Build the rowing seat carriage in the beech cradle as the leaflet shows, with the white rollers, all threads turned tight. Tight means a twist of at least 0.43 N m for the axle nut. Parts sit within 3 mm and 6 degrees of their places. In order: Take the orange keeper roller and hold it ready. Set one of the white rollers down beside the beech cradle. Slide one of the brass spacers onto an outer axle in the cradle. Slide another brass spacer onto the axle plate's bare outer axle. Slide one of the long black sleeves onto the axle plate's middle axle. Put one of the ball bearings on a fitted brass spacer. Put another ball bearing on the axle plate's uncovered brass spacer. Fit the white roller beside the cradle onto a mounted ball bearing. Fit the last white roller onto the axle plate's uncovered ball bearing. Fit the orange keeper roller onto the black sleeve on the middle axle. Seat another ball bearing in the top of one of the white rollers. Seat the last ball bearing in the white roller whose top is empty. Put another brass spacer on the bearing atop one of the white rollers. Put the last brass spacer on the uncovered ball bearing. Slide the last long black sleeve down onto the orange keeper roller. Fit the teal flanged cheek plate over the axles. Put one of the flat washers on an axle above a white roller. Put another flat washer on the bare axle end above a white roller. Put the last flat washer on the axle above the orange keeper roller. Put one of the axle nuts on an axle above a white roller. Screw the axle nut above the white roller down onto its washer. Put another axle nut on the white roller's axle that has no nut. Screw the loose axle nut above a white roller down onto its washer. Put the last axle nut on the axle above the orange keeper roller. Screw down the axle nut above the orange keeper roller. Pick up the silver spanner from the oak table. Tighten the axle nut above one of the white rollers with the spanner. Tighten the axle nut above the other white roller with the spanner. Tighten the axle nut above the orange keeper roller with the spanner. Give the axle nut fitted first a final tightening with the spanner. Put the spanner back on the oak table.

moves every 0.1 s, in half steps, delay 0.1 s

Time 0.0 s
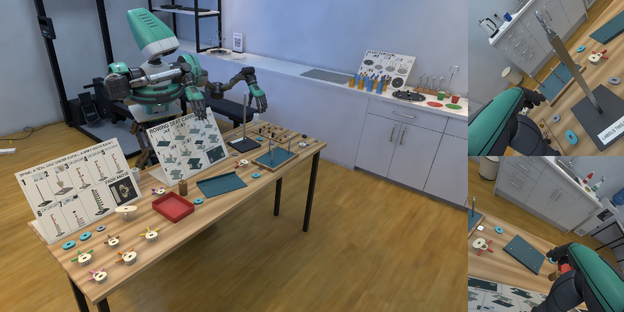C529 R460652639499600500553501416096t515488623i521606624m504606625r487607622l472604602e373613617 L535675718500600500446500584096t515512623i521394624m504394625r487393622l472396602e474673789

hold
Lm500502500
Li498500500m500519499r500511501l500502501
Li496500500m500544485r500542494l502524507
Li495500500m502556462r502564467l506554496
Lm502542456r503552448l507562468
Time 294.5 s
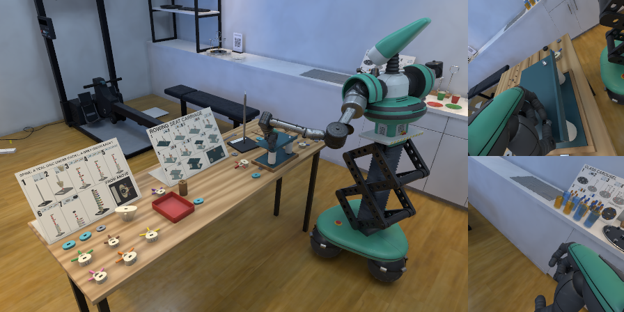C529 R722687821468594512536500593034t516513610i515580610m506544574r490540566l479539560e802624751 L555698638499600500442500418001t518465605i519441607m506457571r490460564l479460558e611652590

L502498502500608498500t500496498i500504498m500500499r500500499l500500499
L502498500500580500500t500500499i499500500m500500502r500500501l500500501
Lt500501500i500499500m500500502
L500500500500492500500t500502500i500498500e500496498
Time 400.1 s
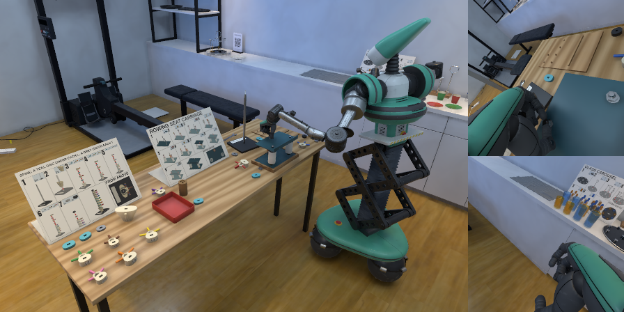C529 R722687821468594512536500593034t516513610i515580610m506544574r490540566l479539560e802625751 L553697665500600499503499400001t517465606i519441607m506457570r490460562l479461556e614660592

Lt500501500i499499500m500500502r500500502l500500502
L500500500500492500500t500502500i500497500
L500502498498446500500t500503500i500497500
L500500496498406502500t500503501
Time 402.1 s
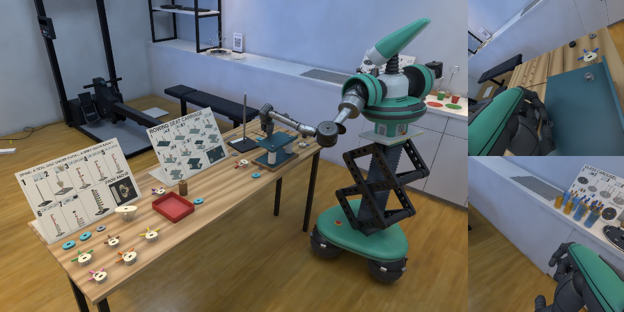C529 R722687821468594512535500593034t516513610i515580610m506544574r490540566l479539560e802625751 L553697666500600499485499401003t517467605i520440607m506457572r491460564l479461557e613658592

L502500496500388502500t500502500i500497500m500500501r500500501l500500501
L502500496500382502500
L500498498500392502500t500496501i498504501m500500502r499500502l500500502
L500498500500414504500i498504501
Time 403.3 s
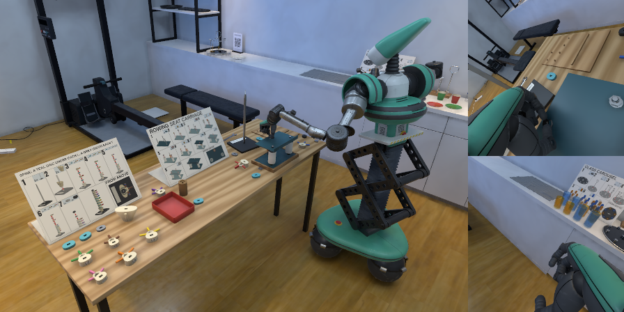C529 R722687821468594512535500593034t516513610i515580610m506544574r490540566l479539560e802625751 L553697665500600499519499402002t518466605i518442607m506457571r490459564l478461557e619658588

L500498502502554498500t500501500i500499500r500500501
L500500500500506498500t500502500i500498500r500500501
L500500500498460500500t500503501i500497500
L500500496498418500500t500503500i500497500
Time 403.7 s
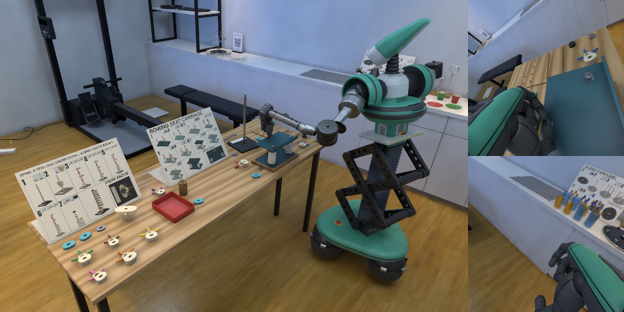C529 R722687821468594512535500593034t516513610i515580610m506544574r490540566l479539560e802625751 L553697666500600499483499401004t518467606i519440607m506457572r490459564l478461558e613657592

L502500496500392500500i500497500
L502500496500382502500m500500501r500500501
L502498498500386504500t499497501i499503501m500500502r500500502l501500501e554536492
L500498500500410504500t499496501i500504501
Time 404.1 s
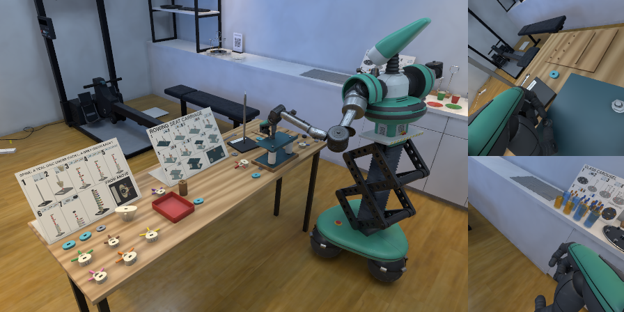C529 R722687821468594512536500593034t516513610i515580610m506544574r490540566l479539560e802625751 L553698665501600499545499411008t518470606i519437607m506457572r490460564l478461558e623660587

L498498502500442502500t499496500i500504500
L498500500500490500500i500501500
L500500500500536500500t501496497i501505497m500500499r500500499
L500500500500580500500t501490494i502511494m500500497r500500497l500500498
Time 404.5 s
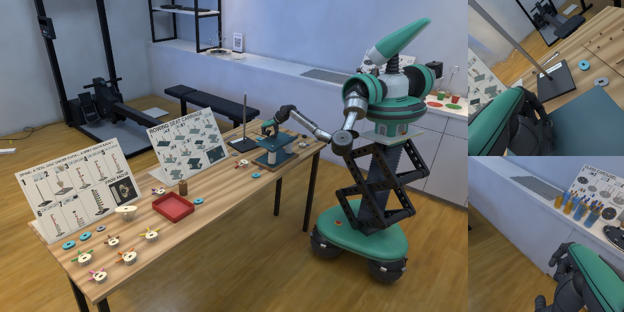C529 R722687821468594512535500593034t516513610i515580610m506544574r490540566l479539560e802625751 L553697665500600500575500434002t517467606i518441608m506457574r490460566l479461559e627664587

L500500502500608498500t502485492i503515491
L500500504500620498500t502487493i503513492m500500497r500500497l501500497
L500500504502618500500t501491496i502510495l501500499
L500500502502594500500t500497499i500503499m500500501r500500501l500500501
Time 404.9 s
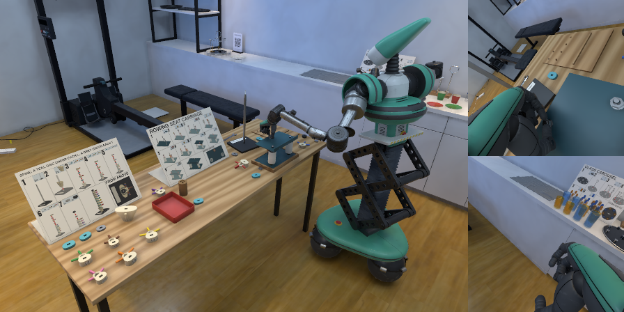C529 R722687821468594512535500593034t516513610i515580610m506544574r490540566l479539560e802625751 L553697665500600498511498401001t517466606i518442608m507457571r490460563l479461557e616659591

L500498502502560498500t500501500i500499500
L500500500500510498500t500502500i500498500
L500500500500464500500t500503501i500497500
L500502498500420500500t500503501i500497500
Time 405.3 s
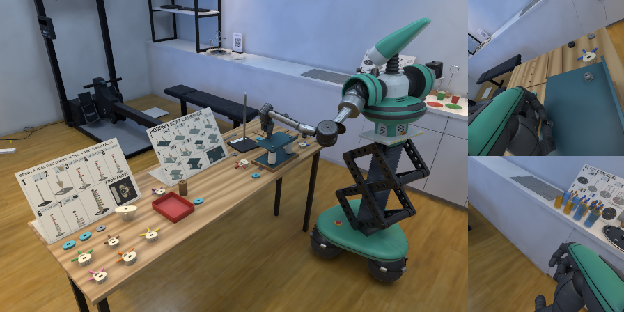C529 R722687821468594512535500593034t516513610i515580610m506544574r490540566l479539560e802625751 L553697666500600499482499402003t518467606i518441608m507457572r490460564l478461558e613658592

L500500496498394502500t500502500
L502498496498382502500i499497500
L502498498500386502500t500497500i500503500m500500502r500500502l500500502
L500498500502408502500t500498499i500502499
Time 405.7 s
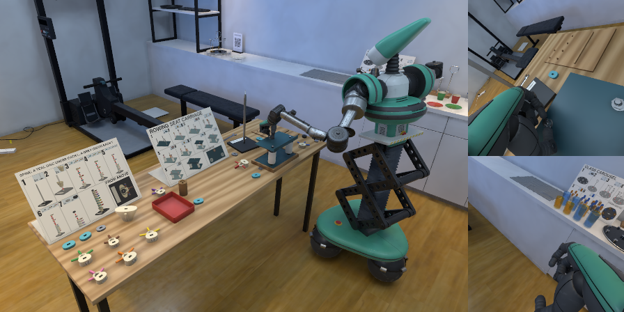C529 R722687821468594512536500593034t516513610i515580610m506544574r490540566l479539560e802625751 L554697665501600499553499415007t518470606i518437608m507457572r490460564l478461558e625662587

L500498500500438502500t501492496i502508496m500499500r500500499l501500499
L500500500500486502500t500497500i500502500m500499501r500500501l501500500
L500500500500530500500t500496499i500504499m499500500r500500499
L500502500498574500500t501489495i501510495m500500498r500500498l500500498
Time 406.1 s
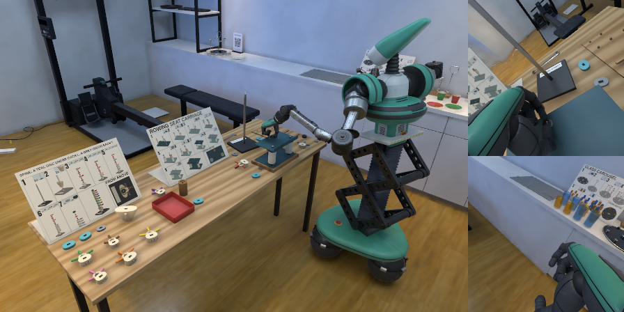C529 R722687821468594512535500593034t516513610i515580610m506544574r490540566l479539560e802625751 L554697665500600500576500435002t518466606i519442607m507456573r490460565l479461559e627663587

L498502502498602500500t502483490i503515490m500500497
L498502502500618498500t502485491i503514491m500500497r500500497l501500497
L500502502502620498500t501487493i502512493m500500498
L500502502502598498500t500495498i500505498m500500501r500499500l500500501
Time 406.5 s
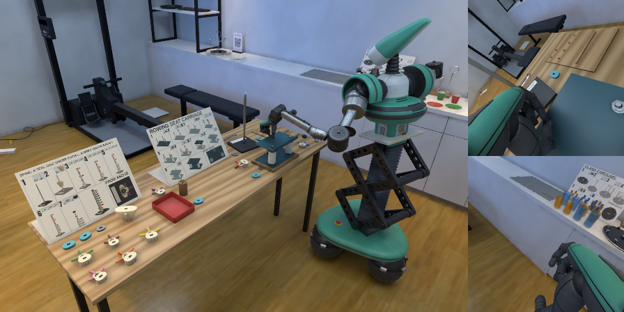C529 R722687821468594512535500593034t516513610i515580610m506544574r490540566l479539560e802625751 L553697665500600498515499401001t518465606i519441607m506456570r490460562l479461556e616658590

L500500502502568500500t500501500i500499500r500500502
L498500502500520500500t500502500
L498502500500474500500t500503501i500497500
L500502498500428500500t500503501e549516470
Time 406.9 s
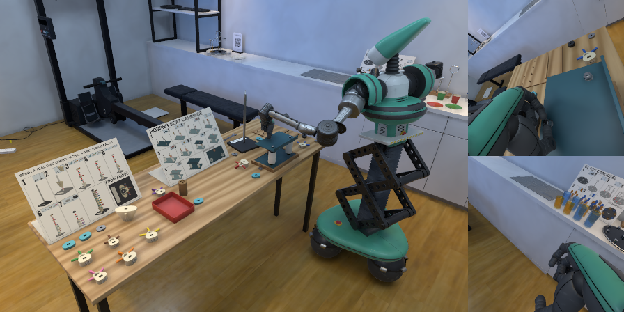C529 R722687821468594512535500593034t516513610i515580610m506544574r490540566l479539560e802625751 L553697666500600499481499402003t518467606i518441607m506456571r490460564l479461558e612657592

L502500496500398500500t500502500i500497500
L502498496500384502500i499498500m500500501
L502498498500384502500i499498501m500500502r500500501l500500501e560540488
L500496500500418502500t500501500
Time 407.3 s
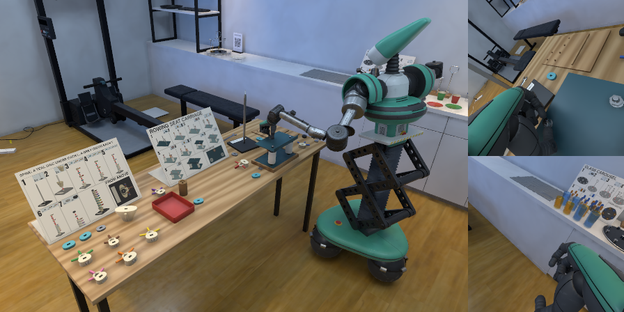C529 R722687821468594512536500593034t516513610i515580610m506544574r490540566l479539560e802625751 L553698665500600499540499408007t518469606i518438607m506456572r490460564l479461558e622659587

L498496502502462502500r500500502l500500502
L498498500500492502500i500499500m500500501
hold
hold
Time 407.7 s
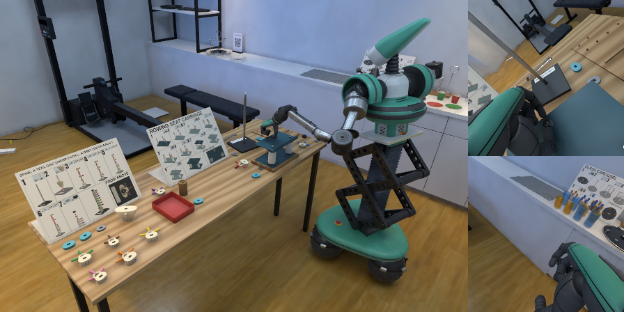C529 R722687821468594512536500593034t516513610i515580610m506544574r490540566l479539560e802625751 L553697665500600500570500429009t518470606i518436608m506456574r490460566l478461560e627664587

hold
L502502500500480500500t500496500i501504500
L502502500500466500500t500495500i501505500
L502500500500490500500i500505500
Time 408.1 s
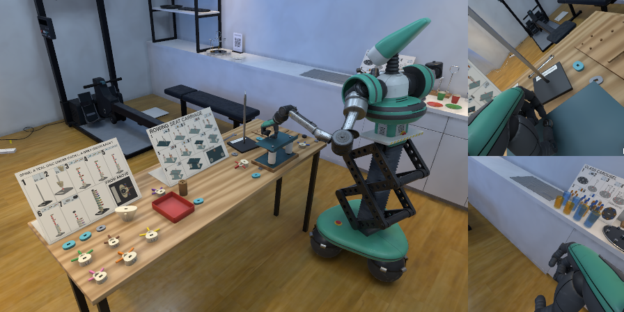C529 R722687821468594512536500593034t516513610i515580610m506544574r490540566l479539560e802625751 L554698665500600500578500437005t518468606i518439608m506456574r490460566l478461560e627665587

L500498500500532498500i500503500
L500500500500576498500t500501499i500501499
L500502502500604498500t501494496i502508495m500500498r500500498l501500498
L498500502502620500500t501487492i503514491m500500497r500500497
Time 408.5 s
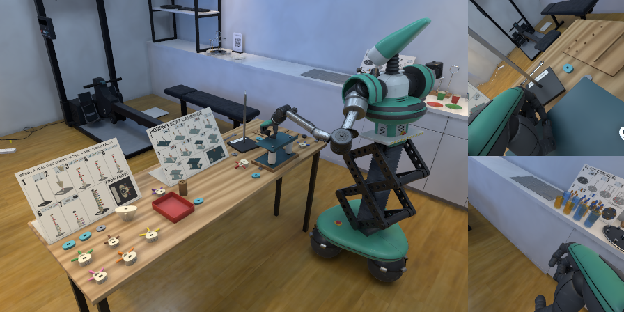C529 R722687821468594512535500593034t516513610i515580610m506544574r490540566l479539560e802625751 L554698665500600499553499415003t518466606i518440608m506456574r490460566l478461560e626663587

L498498502504620500500t501488494i502513493m500500498r500500498
L500498502504596500500t500496498i500504498m500500501r500500501l500500501
L500498502502564500500t500501500i500499500m500500502r500500502
L500498502500514500500t500502500i500498500m500500502
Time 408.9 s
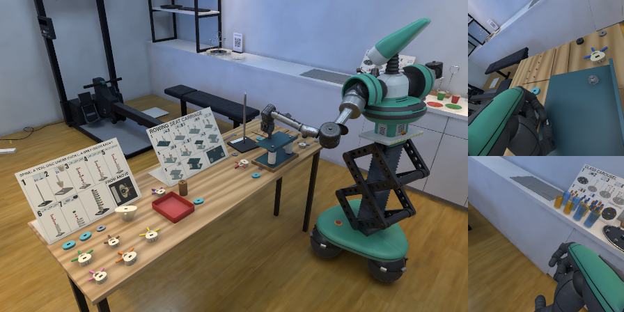C529 R722687821468594512535500593034t516513610i515580610m506544574r490540566l479539560e802625751 L554698666500600500478500402003t518467606i518441607m507457573r490460565l479461559e611657593

L500500500500470498500t500503501i500497500
L500500498498424498500i500497500
L500502496498396500500t500501500
L500498496498382502500i499498500
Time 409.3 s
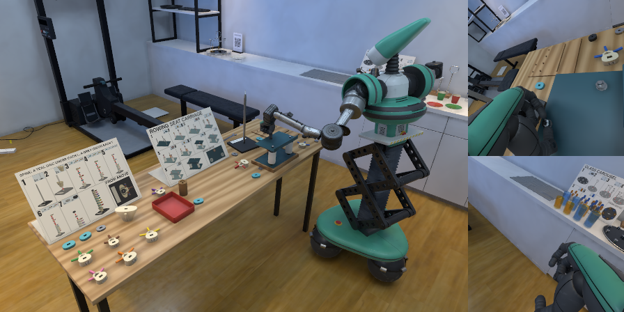C529 R722687821468594512535500593034t516513610i515580610m506544574r490540566l479539560e802625751 L554698665501600499522499402007t518469607i518438607m507457574r490460566l479461559e619661589

L502498496500384502500t499497500i499502501
L500498500500406502500t499495500i500504500
L500500500500434502500
L500500500500480502500t501497498i501503498
